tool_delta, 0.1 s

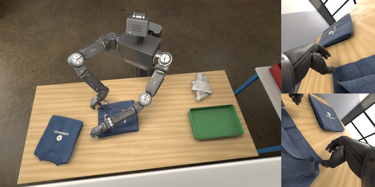R -347 1256 489, 0 100 0, -91 0 -41, 35, tips 13 16 104, 18 62 105, 3 63 105, -11 63 102, -23 65 92. L -328 1255 278, -20 98 -7, 92 21 34, 35, tips 13 -16 104, 18 -63 106, 4 -63 105, -11 -63 102, -23 -65 92. Base. Camera 1320, 1 90 44, 100 -1 0

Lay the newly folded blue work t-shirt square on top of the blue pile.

R501500497499500500504t500496500i500504500m500503500r500504500l500504500 L501501497499500500502t500503500i500497500m500497500r500496500l500498500 B500500500
